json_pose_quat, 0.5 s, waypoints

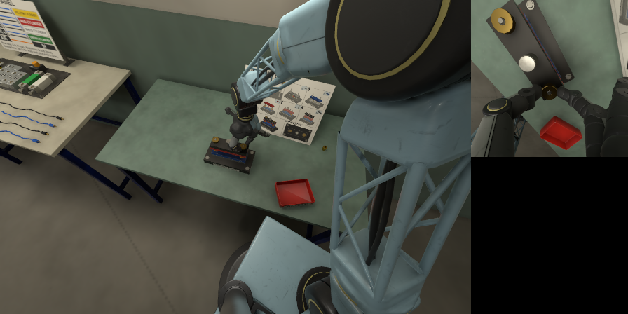R 408 456 145, 0 0 -100, 95 -31 0, 24, tips 0 -25 176, 30 118 163, 0 23 178, -30 117 163. Camera -3 239 822, 43 27 -86, 53 -85 0
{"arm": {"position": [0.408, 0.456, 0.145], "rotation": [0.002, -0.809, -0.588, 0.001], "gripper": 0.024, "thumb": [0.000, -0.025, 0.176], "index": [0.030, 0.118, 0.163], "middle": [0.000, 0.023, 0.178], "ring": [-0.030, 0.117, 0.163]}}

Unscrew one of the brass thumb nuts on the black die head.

{"arm": {"position": [0.407, 0.456, 0.146], "rotation": [0.002, -0.441, -0.898, -0.001], "gripper": 0.008, "thumb": [0.000, -0.013, 0.172], "index": [0.030, 0.109, 0.169], "middle": [0.000, 0.007, 0.172], "ring": [-0.030, 0.109, 0.170]}}
